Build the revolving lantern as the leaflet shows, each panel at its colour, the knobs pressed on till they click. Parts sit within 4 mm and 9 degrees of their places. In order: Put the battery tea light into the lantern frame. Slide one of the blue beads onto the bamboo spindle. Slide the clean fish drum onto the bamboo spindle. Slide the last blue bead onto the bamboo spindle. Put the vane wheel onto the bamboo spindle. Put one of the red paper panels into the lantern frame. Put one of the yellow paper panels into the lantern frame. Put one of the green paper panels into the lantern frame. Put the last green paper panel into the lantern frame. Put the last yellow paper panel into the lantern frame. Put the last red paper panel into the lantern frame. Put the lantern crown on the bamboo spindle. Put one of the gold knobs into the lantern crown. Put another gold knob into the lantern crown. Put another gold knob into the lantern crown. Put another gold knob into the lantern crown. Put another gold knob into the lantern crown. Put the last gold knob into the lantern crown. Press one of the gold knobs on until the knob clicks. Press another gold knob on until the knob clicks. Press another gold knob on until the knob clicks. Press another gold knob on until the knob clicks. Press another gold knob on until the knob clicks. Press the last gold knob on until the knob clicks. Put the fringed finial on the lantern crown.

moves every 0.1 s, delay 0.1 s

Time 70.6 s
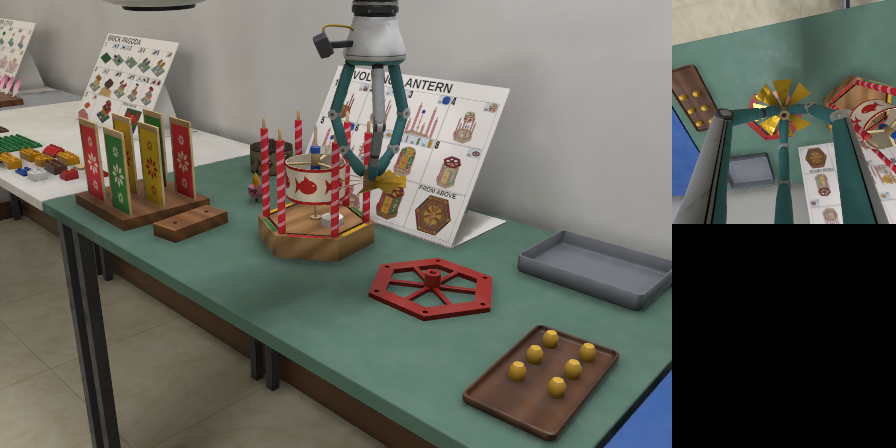C522 R513563464500600500490500600013t500488699i511506699m489506699e463493387

R477461554
R476469557
R476479560
R475489562
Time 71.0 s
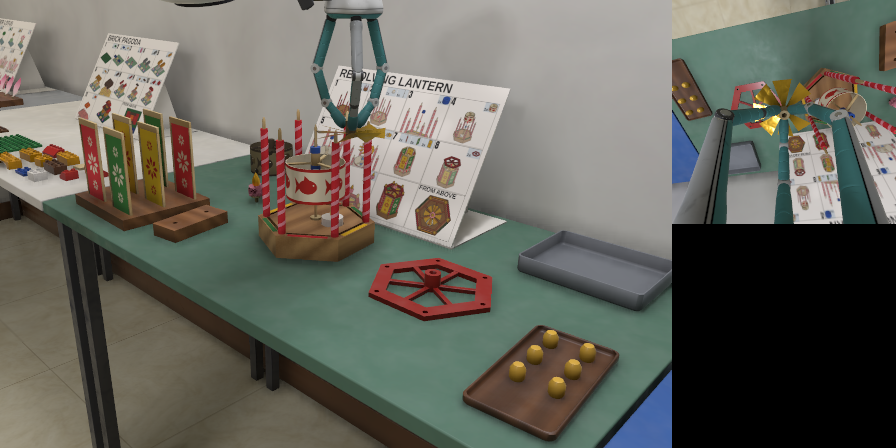C522 R506548483500600500491500600013t500488699i511506699m489506699e470492400

R474496563
R474502562
R475508558e509497548
R479511548
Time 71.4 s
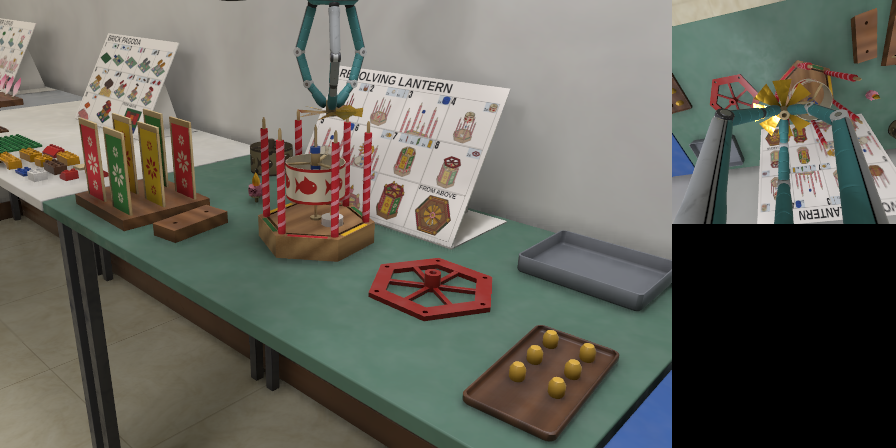C522 R498546504500600499491501600013t500488699i511506699m489506699e475491417

R485511534
R490508520t500504499i493496497m506498498
R495504509
hold
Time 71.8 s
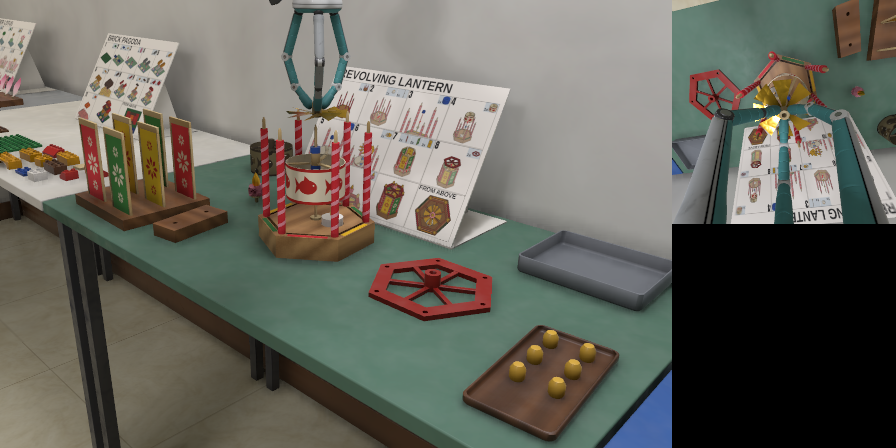C522 R493550518500600499491501600012t500488699i511506699m489506699e476490428

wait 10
R499498499
hold
hold
R498501498
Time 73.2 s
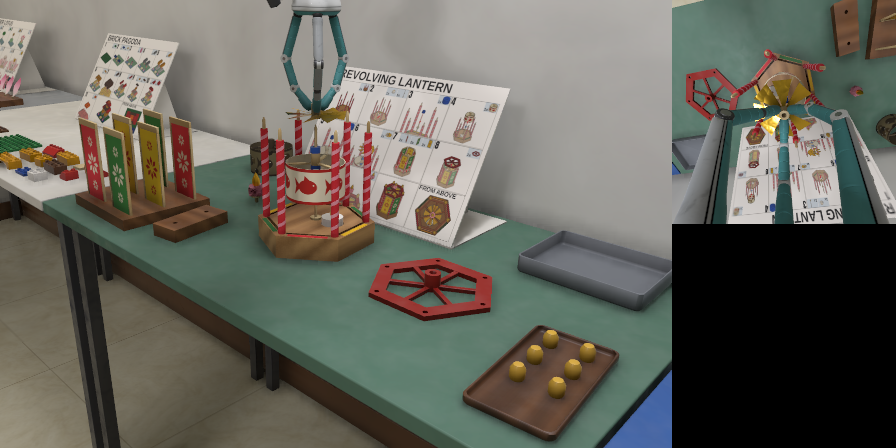C522 R493550519500600500491500600012t500488699i511506699m489507699e476491429

R497504498501500500500
R497507498
R498508498i494497498m506496498
R499510499
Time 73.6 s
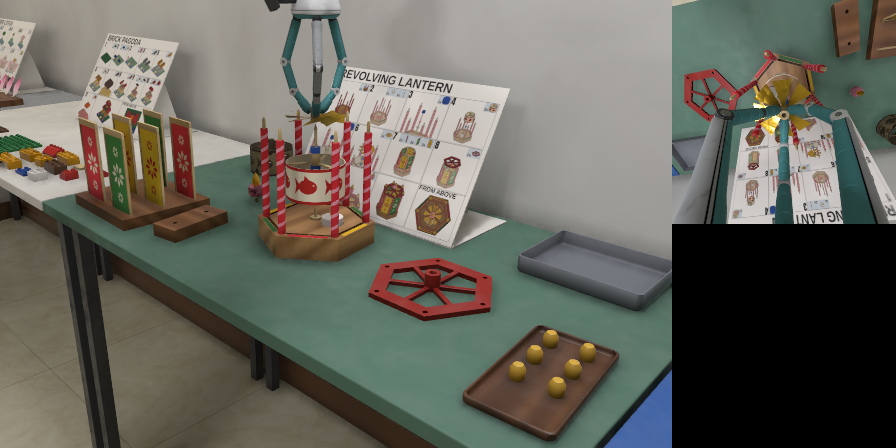C522 R493552518500600501491499600012t500488699i511506699m489507699e476491428

R499513499
R499518499
R498522499
R498520499
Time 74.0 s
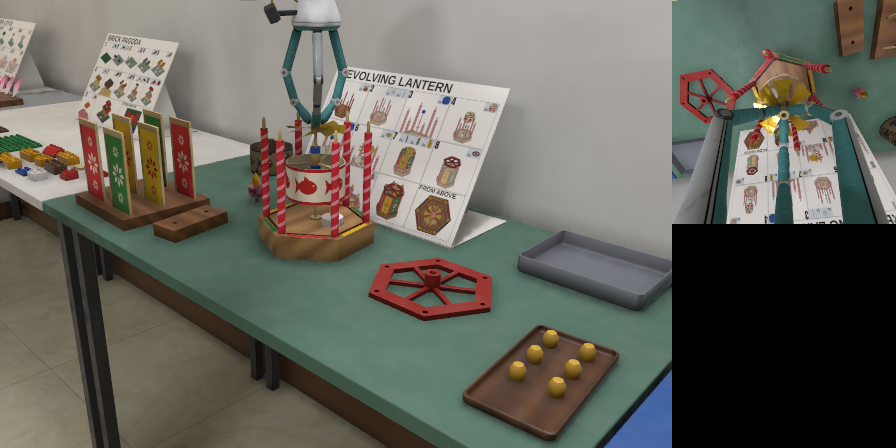C522 R493557518500600501491499600012t500488699i511506699m489506699e476492427

R498515499
hold
hold
R499499500
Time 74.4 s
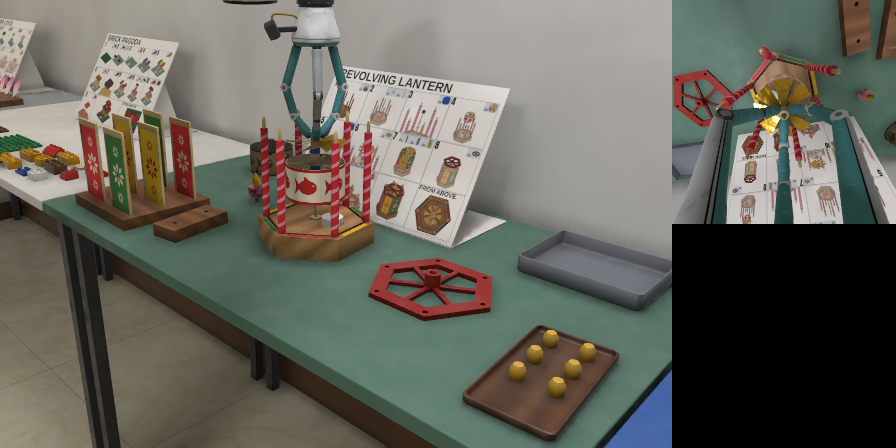C522 R493562518500600501491499600012t500488699i511506699m489506699e476493427

hold
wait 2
Rt500502500i497498499m503499499
Rt500501500i500500501m500500501
Rt500499500i501501500m499500500
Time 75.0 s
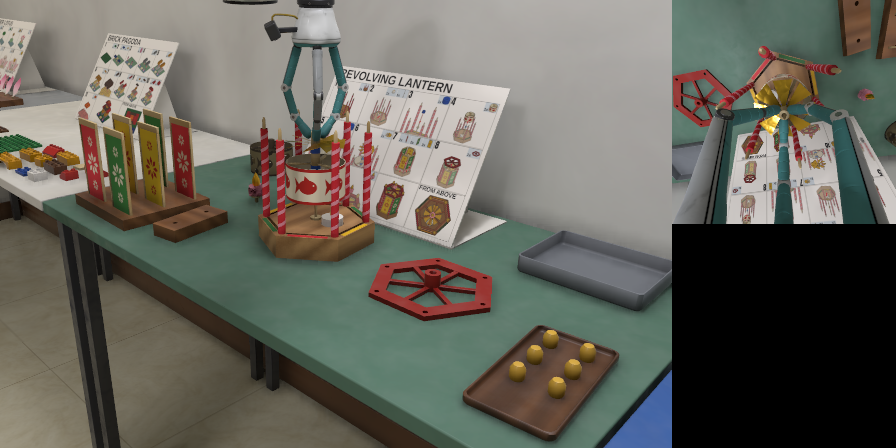C522 R493562518500600501491499600013t500487699i511506699m489506699e476493427

Rt500498500i501501500m499501500
Rt500497499i502501499m498501499
R498497499t500497500i502501500m497501500
R498491499t500494500i505503500m495503500
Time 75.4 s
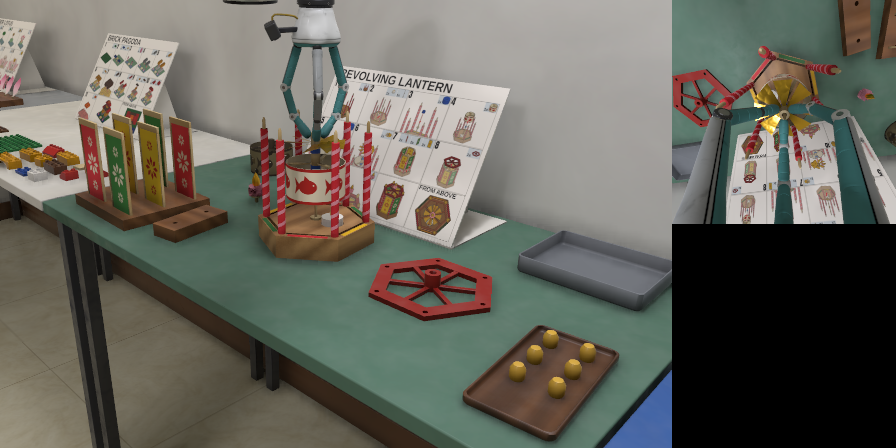C522 R493562518500600501491499600018t500485699i513508699m487507699e476493427

R498484500i505503500m495503500
R496476501500501499500t500496500
R492473504500502499500
R479476513500507500500
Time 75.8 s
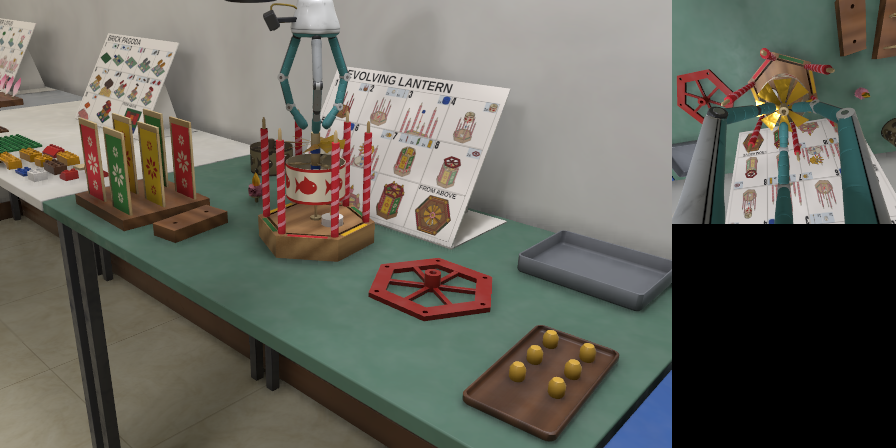C522 R492558519500600501491499600030t500479699i518511699m481510699e476493427

R465481523500513500500e501495520
R451490532500518500500e501495530
R443496537500520500500
R440501539500522500500
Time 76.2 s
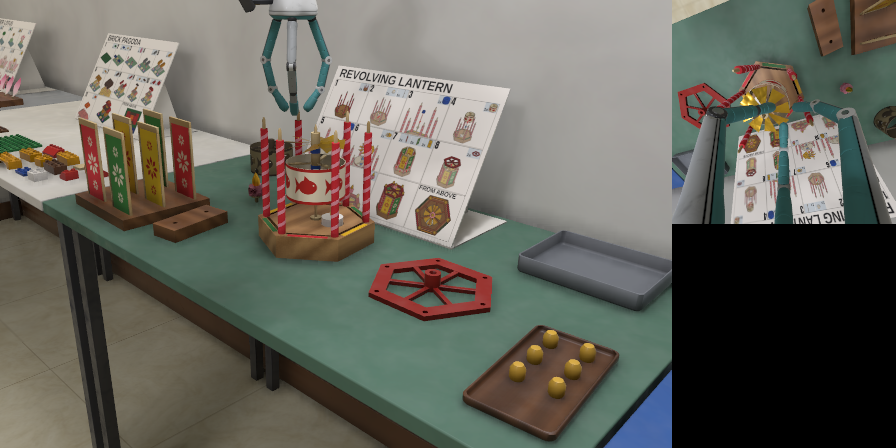C522 R482552526501600501505499600030t500478699i518511699m481510699e477491433

R440504539500522501500
R440506539500523501500
R439506539500522501500
R439507539500523500500e491501547
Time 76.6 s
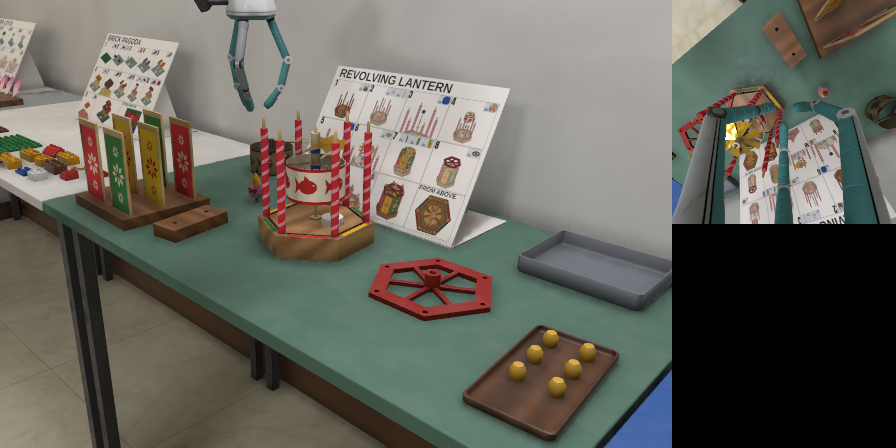C522 R463554539500600500530500595030t500478699i518511699m481510699e476491447

R439507539500522500500e488498549
R439507539500523500500
R440507539500522500500
R443509537500522500500
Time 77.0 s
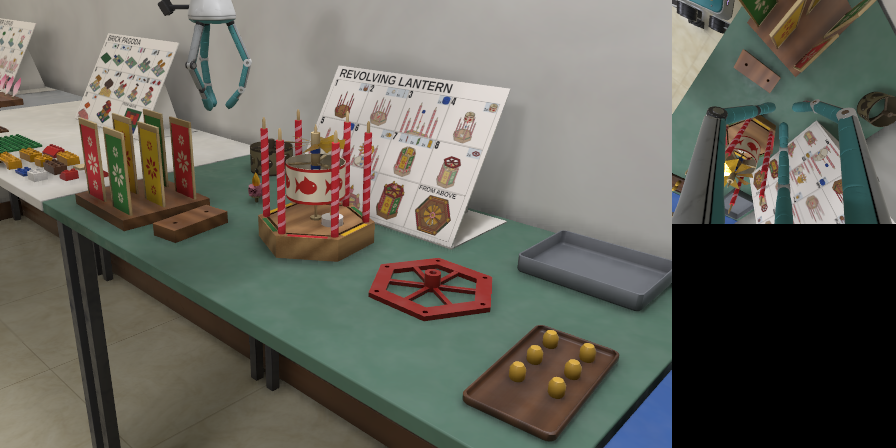C522 R443557553501600500553500585030t500478699i518511699m481510699e473490464

R448511533501520500500
R459510525501515501500
R471509517501510501500
R484505509
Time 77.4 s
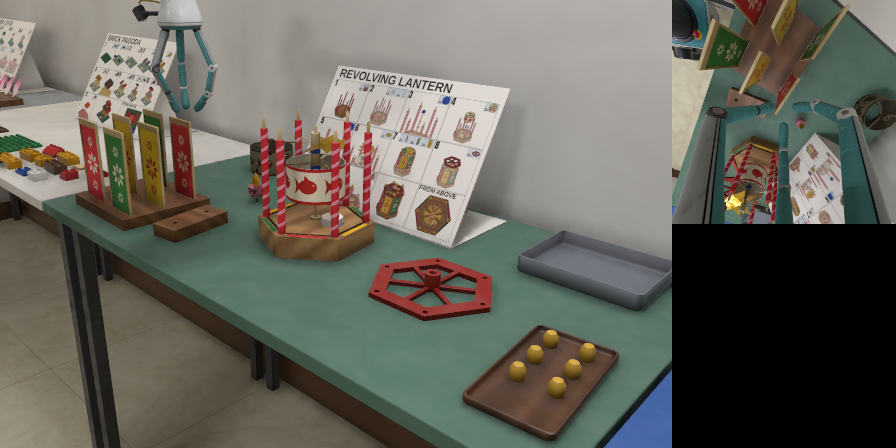C522 R427560564500600499570500572030t500478699i518511699m481510699e466492480

R492502504501503500500
hold
hold
hold
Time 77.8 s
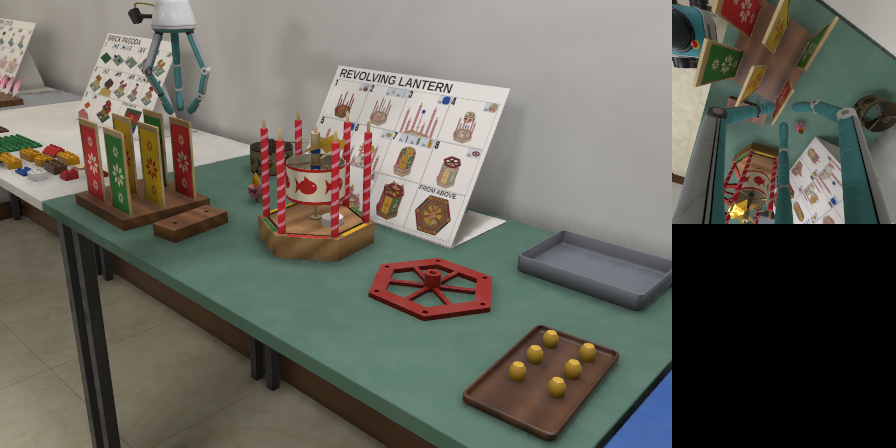C522 R425561566500600500572500569030t500478699i518511699m481510699e465493483

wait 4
R499507499t500504500i496498500m504498500
R499514499e501504499
R499518499499499500500t500504500i496498500m504498500
R499515499
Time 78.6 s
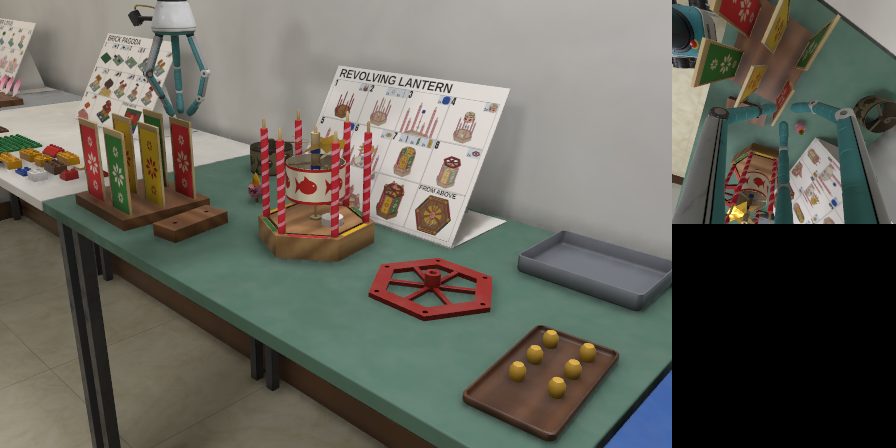C522 R425563565500600500572500569024t500482699i516509699m484509699e465494483

R499509500t500505499i494496498m506497498
Rt500501500i499499500m501500500
Rt500504499i495497499m505497499
Rt500498501i502501501m498501501
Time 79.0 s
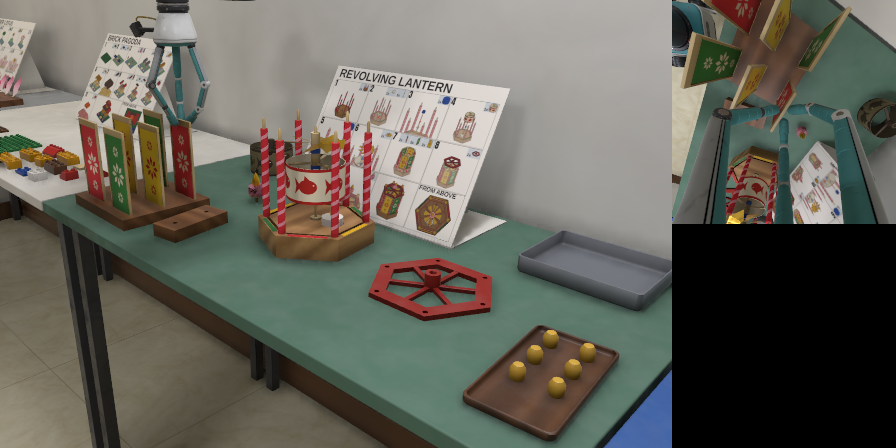C522 R425568565500600499572501570015t500486699i511507698m488507698e465495483

Rt500499501i502501501
hold
Rt500505500i497498501m503498501
Ri496498500
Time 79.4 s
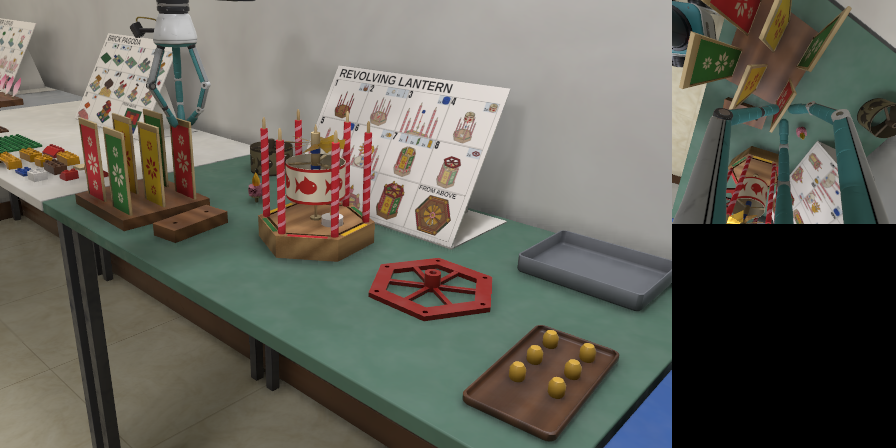C522 R425568565500600500572500570017t500485700i513507699m487507699e465495483

Rt500505500i495497500m504498500
Rt500505500i495497500m505497500
Rt500500499m505497500
Rt500499500i495496500m500499500
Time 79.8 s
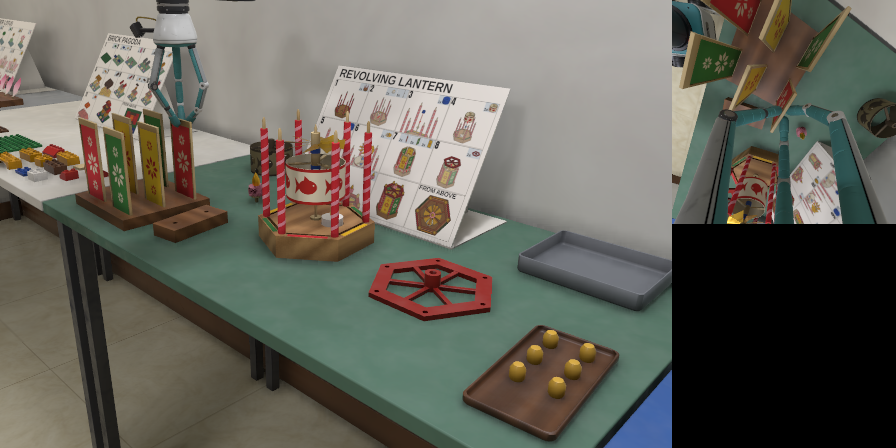C522 R425568566500600500572500570008t500490700i508505700m491505700e465495483

Rt500506498i495496497m505497497
Rt500516495i488492494m513492494
Rt500522492i478486488m523486489
Rt500522491i475483486m524484487
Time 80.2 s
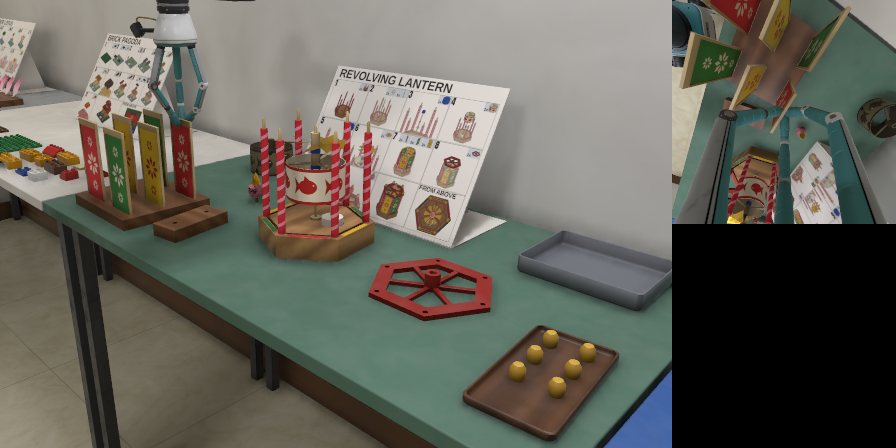C522 R425568566500600500572500570002t500491699i504504699m495505699e465495483

R498496499
R498490499
R499483499i477484487
R501478499
R508476497500498500500
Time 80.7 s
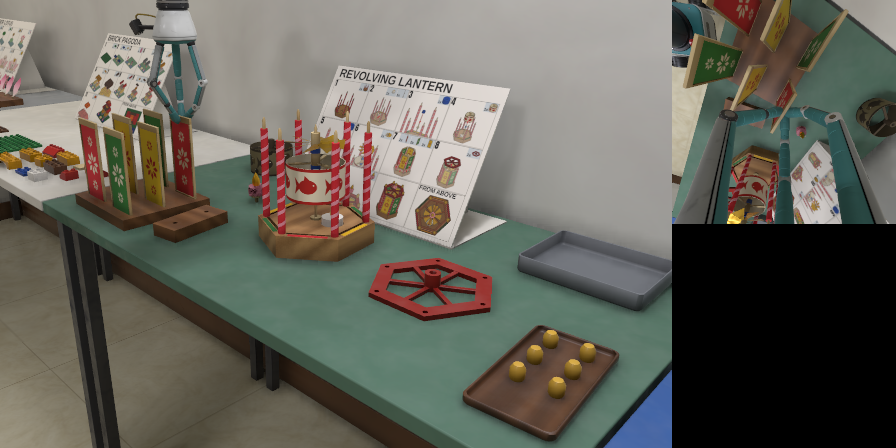C522 R425566566500600500572500570000t500492699i504504699m496504699e465494483

R519476496499495500500
R534479493498491500500
R548484490497487500500
R557489488497484501500e511495477
